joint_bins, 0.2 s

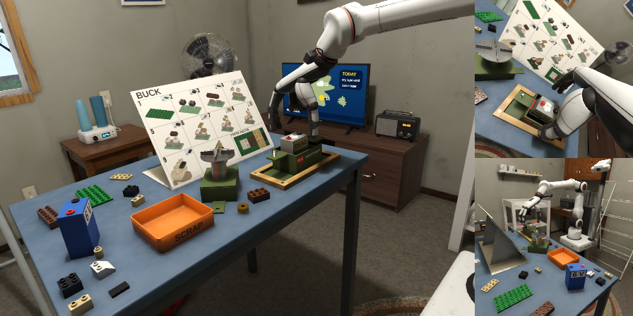R joints 3 -7 105 -12 53 -18, 600 2 130, 0 0 -100, 100 0 0, 111, tips 22 2 177, 33 134 178, 9 134 178, -14 57 94, -30 55 85. Torso joints 251. Base. Camera 57 679 398, 71 -60 -37, -67 -74 -9

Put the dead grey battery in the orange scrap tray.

128 129 135 131 119 130 168 128 135 128 128 121 128 128 122 129 128 128 128 128 128 128 128 128 128 128
